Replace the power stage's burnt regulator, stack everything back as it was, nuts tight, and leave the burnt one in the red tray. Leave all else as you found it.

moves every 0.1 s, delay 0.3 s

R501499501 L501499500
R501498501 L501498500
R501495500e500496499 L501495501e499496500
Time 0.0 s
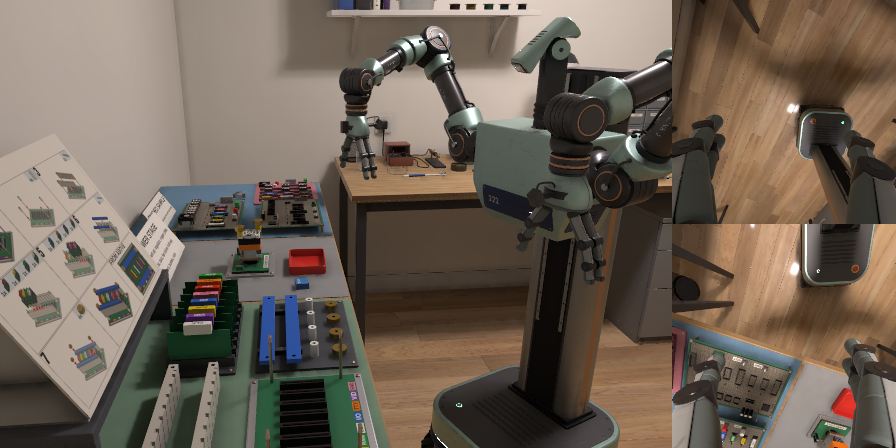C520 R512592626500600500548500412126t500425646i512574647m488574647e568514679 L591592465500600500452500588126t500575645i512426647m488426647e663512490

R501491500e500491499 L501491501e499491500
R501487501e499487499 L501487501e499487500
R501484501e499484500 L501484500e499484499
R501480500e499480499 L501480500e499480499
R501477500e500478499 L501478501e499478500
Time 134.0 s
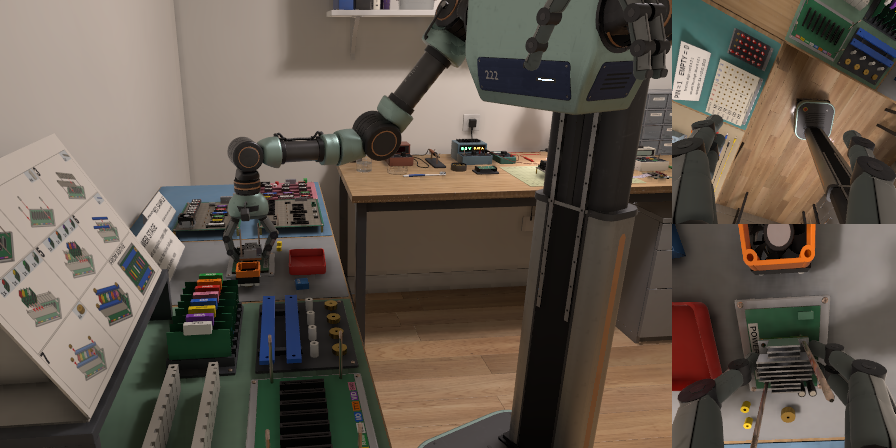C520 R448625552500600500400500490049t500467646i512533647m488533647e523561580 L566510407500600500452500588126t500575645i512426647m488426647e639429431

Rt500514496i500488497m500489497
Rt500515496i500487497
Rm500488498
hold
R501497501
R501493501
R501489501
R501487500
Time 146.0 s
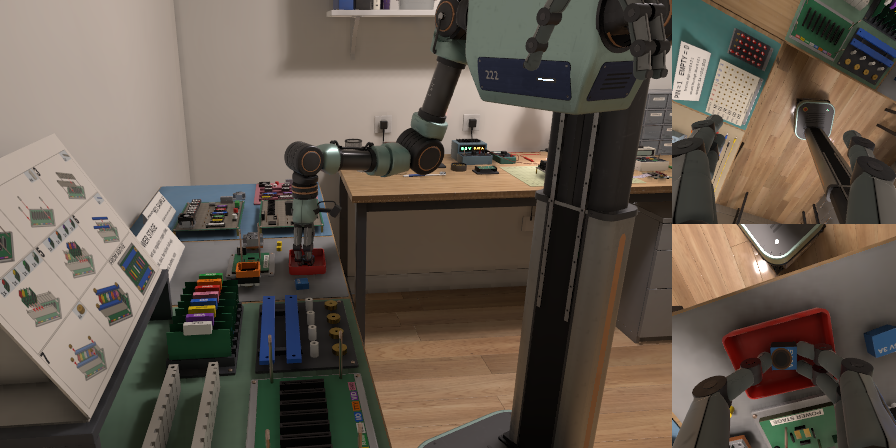C520 R481628553501600500485500401024t500479645i512521646m488520647e550573591 L566510407500600500452500588126t500575645i512426647m488426647e639429431

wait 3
R501500501
R501501501
R501502501
R501499501
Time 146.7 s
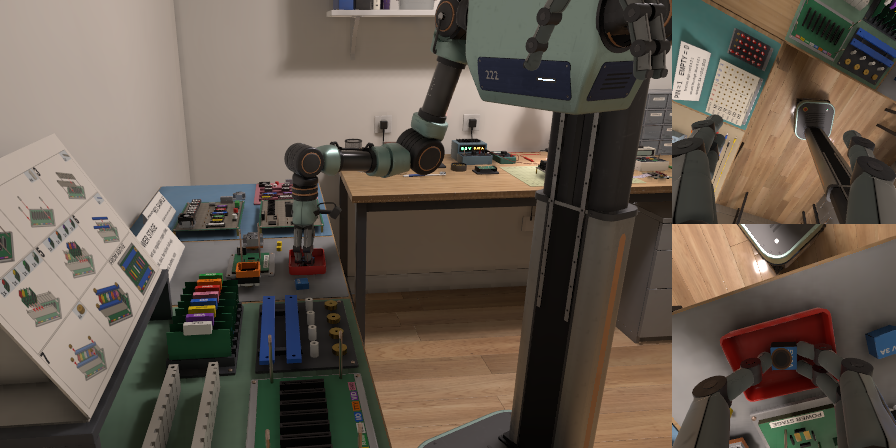C520 R481629553501600500485500401024t500479645i512521646m488520647e551573590 L566510407500600500452500588126t500575645i512426647m488426647e639429431

hold
hold
hold
hold
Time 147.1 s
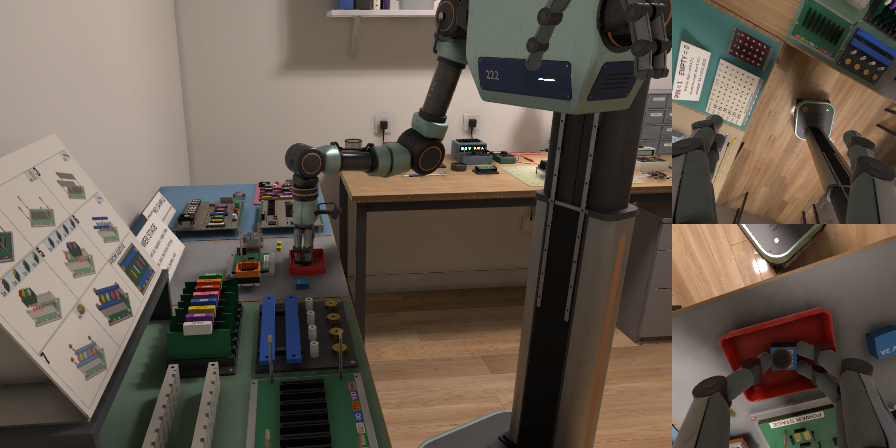C520 R481629553500600500485500401024t500479645i512520646m488520647e551573591 L567510407500600500452500588126t500575645i512426647m488426647e639429431

hold
R500499500t500506498i500496499m500494498
Rt500502500i500499500m500498500
R500498500t500499500i500501500m500501500
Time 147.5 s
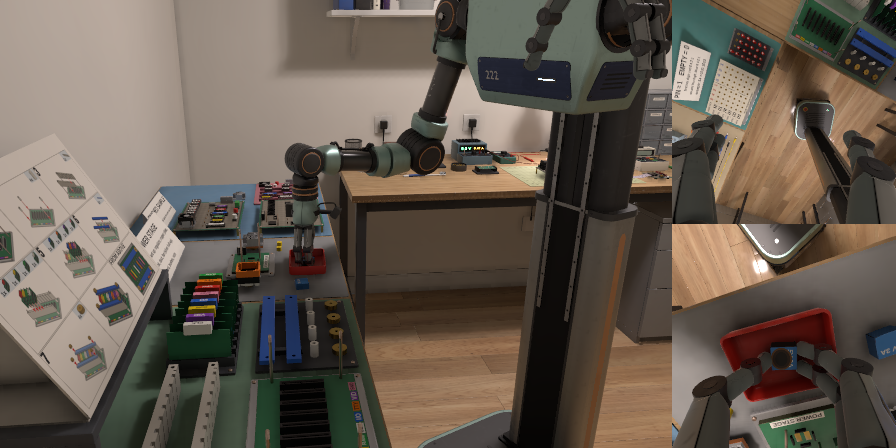C520 R481629553500600500485500401024t500479645i512521646m488520647e551573591 L566510407500600500452500588126t500575645i512426647m488426647e639429431

R501497501t500498500i500502500m500502500
Rt500497500i500503500m500503500
R501497501t500496500i500504500m500504500
R500492501t500492500i500508500m500509500
R500485500t500493500
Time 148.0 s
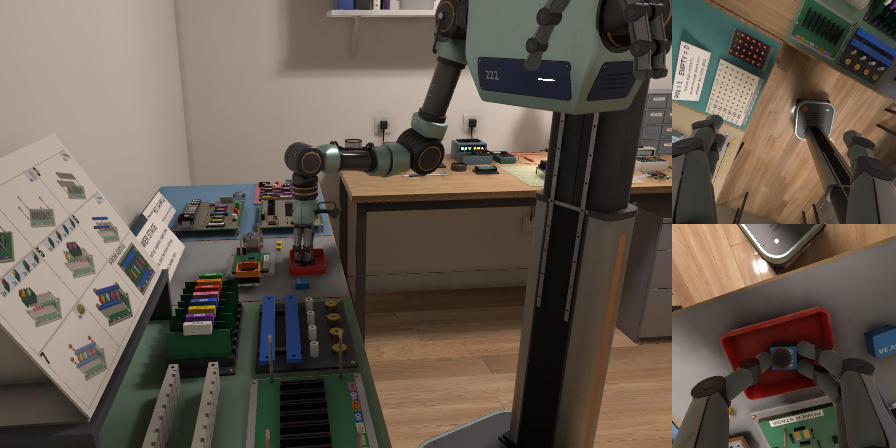C520 R481628553500600500485500401028t500477645i512522646m488522647e551573590 L566510407500600500452500588126t500575645i512426647m488426647e639429431

R501479497500504500500t500494500
R501478491500510500500
R500485478500524500500i500501500
R500495467500538500500
